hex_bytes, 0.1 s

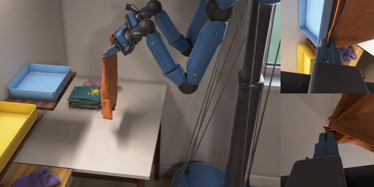R -109 748 1836, -80 60 1, 27 38 -89, 2. L -146 748 1596, -79 60 12, 60 80 -9, 3. Base. Camera 1232, 0 51 86, 100 0 0

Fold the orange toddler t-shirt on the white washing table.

800800800800800800FE5800800800800800800FD0800800800
